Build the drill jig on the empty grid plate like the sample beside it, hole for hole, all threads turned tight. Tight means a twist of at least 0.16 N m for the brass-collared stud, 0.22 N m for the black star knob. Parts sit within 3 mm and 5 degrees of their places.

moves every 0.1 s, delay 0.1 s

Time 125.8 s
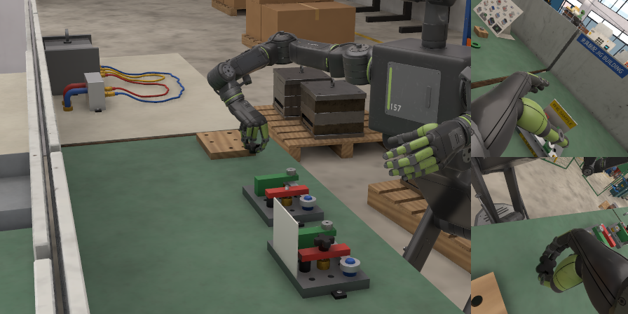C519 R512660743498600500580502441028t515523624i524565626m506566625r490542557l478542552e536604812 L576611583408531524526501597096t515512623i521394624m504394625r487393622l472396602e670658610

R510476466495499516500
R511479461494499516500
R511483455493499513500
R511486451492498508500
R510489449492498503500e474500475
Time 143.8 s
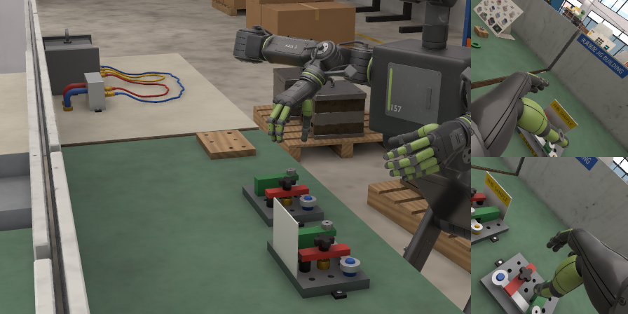C519 R532630662489598483423480439073t515503624i524590625m506591625r490540566l479539560e510590746 L576611583408531524526501597096t515512623i521394624m504394625r487393622l472396602e670658610

hold
hold
hold
hold
hold
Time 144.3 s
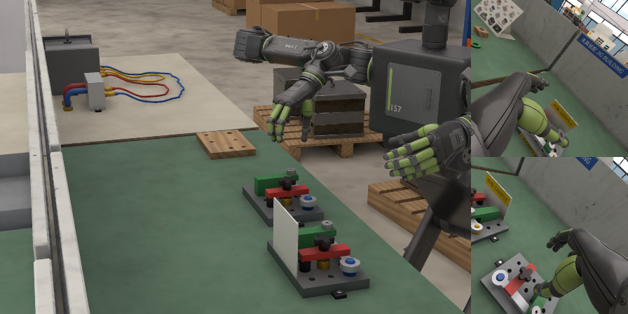C519 R532630662489598483423480439073t515503624i524590625m506591625r490540566l479539560e510590746 L576611583408531524526501597096t515512623i521394624m504394625r487393622l472396602e670658610

done
